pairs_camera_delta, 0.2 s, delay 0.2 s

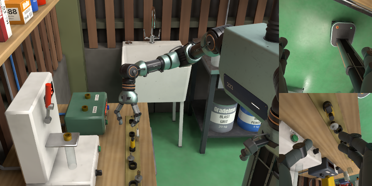R -56 135 1297, -4 99 11, 93 8 -36, 45, tips 0 -32 145, 12 30 147, -12 30 147. L 278 187 621, 0 86 51, -33 -48 81, 126, tips 0 75 145, 12 -74 147, -12 -74 147. Camera 1824, 0 -86 -51

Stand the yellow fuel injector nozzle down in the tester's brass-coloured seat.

R: position x=+18 y=+46 z=+16 rotation rx=-0.2 ry=-2.4 rz=-1.1 thumb thumb_x=+0 thumb_y=+0 thumb_z=+0 index index_x=+0 index_y=+0 index_z=+0 middle middle_x=+0 middle_y=+0 middle_z=+0 | L: position x=+0 y=+0 z=+0 rotation rx=+0.0 ry=+0.0 rz=+0.0
